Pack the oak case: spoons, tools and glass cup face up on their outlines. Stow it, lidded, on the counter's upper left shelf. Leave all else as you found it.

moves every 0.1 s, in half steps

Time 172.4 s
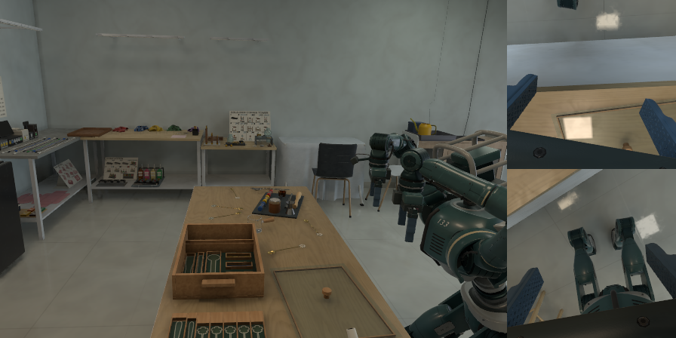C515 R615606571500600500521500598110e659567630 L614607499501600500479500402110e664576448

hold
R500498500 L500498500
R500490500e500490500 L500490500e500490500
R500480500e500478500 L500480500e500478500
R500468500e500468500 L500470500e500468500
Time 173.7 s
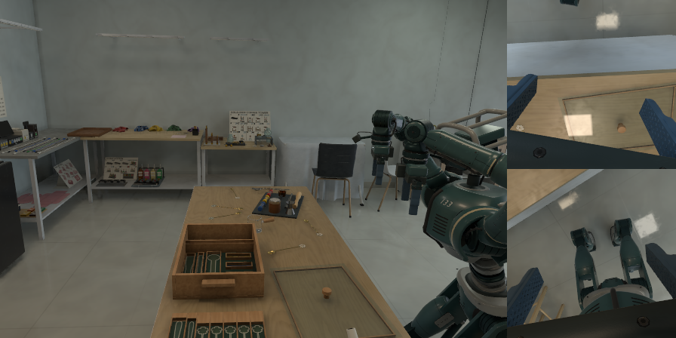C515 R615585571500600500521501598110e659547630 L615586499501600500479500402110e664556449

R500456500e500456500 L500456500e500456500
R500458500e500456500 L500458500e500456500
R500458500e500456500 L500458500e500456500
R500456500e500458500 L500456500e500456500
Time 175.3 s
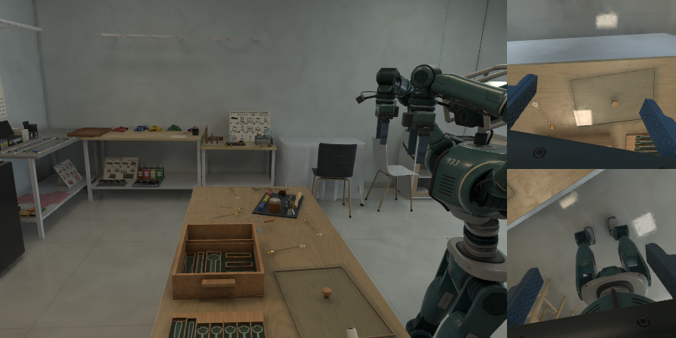C515 R615550571500600500521501598110e659511630 L615551499501600500479500402110e664520449

R500484500e499476503 L500484500e498478497
hold
hold
L500498500
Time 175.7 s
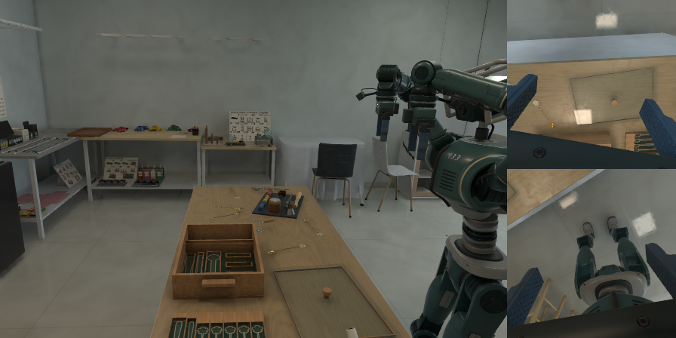C515 R615548571500600500521501598110e659508630 L614549499501600500479500402110e664517448

hold
hold
hold
R492502503501500502500
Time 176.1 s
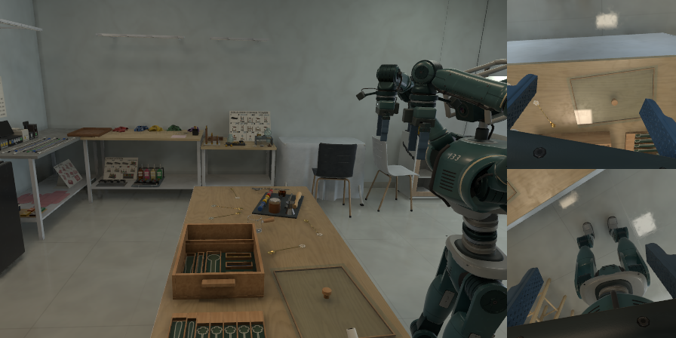C515 R615548571499600500521500598110e659508630 L615549499501600500479500402110e664517448

R475508509501502504500
R456518517501504509500e479520512
R437526528503506515500e467530519
R418534535503508519500e461538521
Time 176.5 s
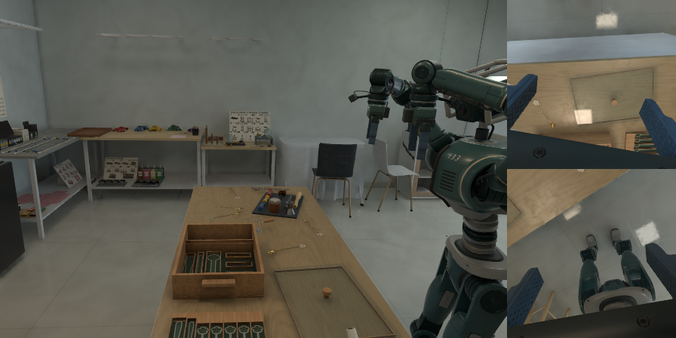C515 R605552575491600501524501597110e655512632 L615548499501600500479500402110e664517448

R403540543504510521500e458544523
R393548549505510526500e454552525
R387554558507512529500e454558528
R386560564507512529500e456566527
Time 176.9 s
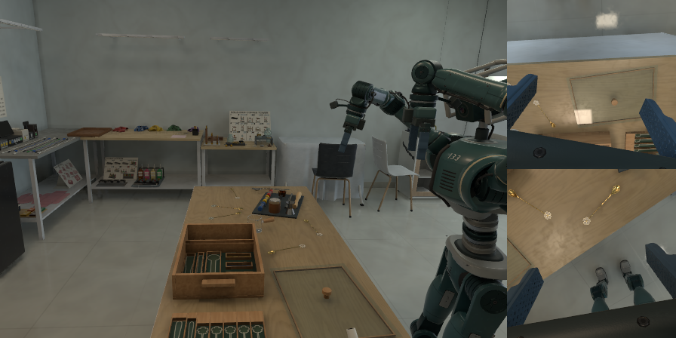C515 R582562586474596507532502595110e646522637 L615548499501600500479500402110e664517448

R388562567509512528500e457570526
R395564570512512528500e462572525
R404562569512512528500e468570524
R417560567512512526500e474568522
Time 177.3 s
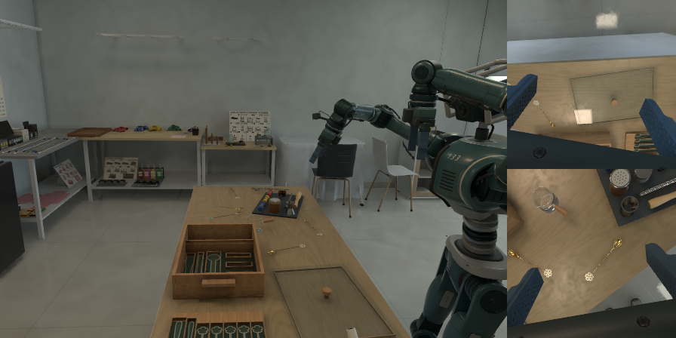C515 R561576600458589517540502592110e638537643 L615549499501600500479500402110e664517448

R432552560512510521500e481560518
R445546551511508517500e486552514
R460536541509506513500e493542514
R474524529507504510500e495530511
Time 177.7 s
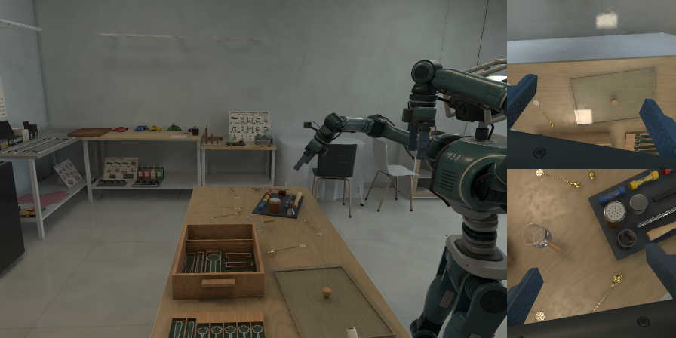C515 R550585611449582525545500589110e634548646 L614549499501600500479500402110e664517448

R487514516504502507500
R494506506
hold
hold
hold
